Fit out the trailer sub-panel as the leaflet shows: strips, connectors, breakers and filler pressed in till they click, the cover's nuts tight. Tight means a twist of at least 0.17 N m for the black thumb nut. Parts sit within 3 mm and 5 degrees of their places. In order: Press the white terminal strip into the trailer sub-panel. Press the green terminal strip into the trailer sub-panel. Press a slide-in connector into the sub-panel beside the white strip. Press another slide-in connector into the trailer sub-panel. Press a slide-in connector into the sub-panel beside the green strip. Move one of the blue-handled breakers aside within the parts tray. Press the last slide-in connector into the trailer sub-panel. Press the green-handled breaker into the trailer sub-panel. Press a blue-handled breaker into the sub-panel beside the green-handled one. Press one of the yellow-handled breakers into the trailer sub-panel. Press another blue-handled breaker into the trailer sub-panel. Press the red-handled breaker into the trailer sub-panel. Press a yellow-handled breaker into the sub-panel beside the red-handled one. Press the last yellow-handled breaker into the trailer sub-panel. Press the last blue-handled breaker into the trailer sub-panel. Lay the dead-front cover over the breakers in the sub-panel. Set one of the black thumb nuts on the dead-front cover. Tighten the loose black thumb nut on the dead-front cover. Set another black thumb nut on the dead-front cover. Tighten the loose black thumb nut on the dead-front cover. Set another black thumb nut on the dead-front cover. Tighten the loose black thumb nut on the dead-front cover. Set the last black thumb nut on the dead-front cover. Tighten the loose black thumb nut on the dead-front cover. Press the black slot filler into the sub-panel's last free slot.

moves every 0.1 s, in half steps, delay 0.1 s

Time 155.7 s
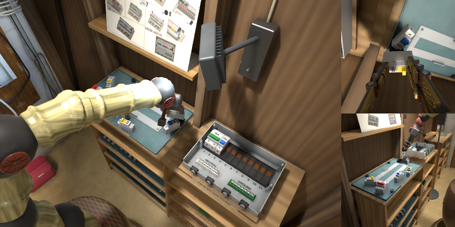C553 R505694399513588545402504520043e424595302

R557480405495474497500
R559482409495472497500
R565484412492472498500
R570488414491470500500
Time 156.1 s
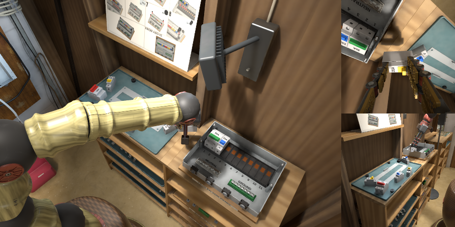C553 R518690380505589544400506499043e427595301

R573492418491468500500
R575496428491466500500
R574500439491464500500
R572504451491462500500
